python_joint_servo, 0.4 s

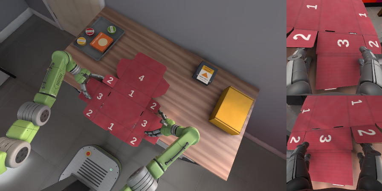R joints 19 30 40 16 88 -129 26, 598 -209 26, -4 70 -72, 100 8 2, 126, tips 18 -74 147, 18 76 146, -18 74 146, -18 -77 146. L joints 20 24 38 31 93 -135 35, 588 207 25, 0 -70 -72, -100 3 -3, 126, tips 18 74 147, 18 -76 146, -18 -74 146, -18 78 145. Torso joints 681. Base. Camera 422 -170 947, 29 11 -95, 53 -84 7
right.servo_j([0.340, 0.529, 0.704, 0.280, 1.535, -2.258, 0.451])
right.gripper.move(0.126)
right.move_thumb(0.018, -0.074, 0.147)
right.move_index(0.018, 0.076, 0.146)
right.move_middle(-0.018, 0.074, 0.146)
right.move_ring(-0.018, -0.077, 0.146)
left.servo_j([0.348, 0.414, 0.669, 0.543, 1.621, -2.348, 0.614])
left.gripper.move(0.126)
left.move_thumb(0.018, 0.074, 0.147)
left.move_index(0.018, -0.076, 0.146)
left.move_middle(-0.018, -0.074, 0.146)
left.move_ring(-0.018, 0.078, 0.145)
torso.move(0.681)
base.move(0.000, 0.000, 0.000)

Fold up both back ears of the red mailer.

right.servo_j([0.288, 0.683, 0.527, 0.310, 1.441, -2.204, 0.307])
right.move_index(0.018, 0.074, 0.147)
right.move_ring(-0.018, -0.070, 0.148)
left.servo_j([0.296, 0.580, 0.513, 0.521, 1.516, -2.289, 0.455])
left.move_index(0.018, -0.073, 0.147)
left.move_ring(-0.018, 0.069, 0.148)
